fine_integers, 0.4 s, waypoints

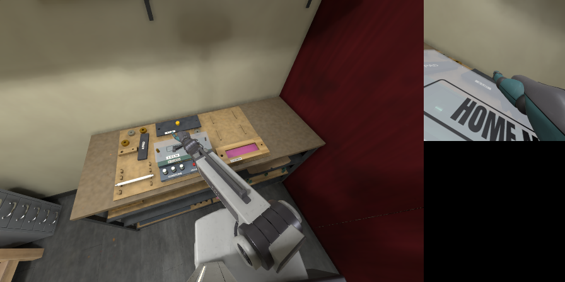R 621 329 891, 28 31 -91, 92 19 35, 0, tips 54 100 78, 21 30 62, 5 27 57, -11 25 50, -26 26 46. Base. Camera 27 165 1658, 60 -6 -80, -9 -100 0
62092,32889,89138,18666,24012,6611,0,5435,10001,7763,2145,3036,6164,521,2720,5685,-1080,2465,4979,-2621,2626,4607,0,0,0

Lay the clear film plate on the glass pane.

62370,33046,88749,18104,23705,7364,0,5514,10015,7838,2172,3261,5839,521,3072,5374,-1106,2760,4630,-2643,2727,4335,9,3,2
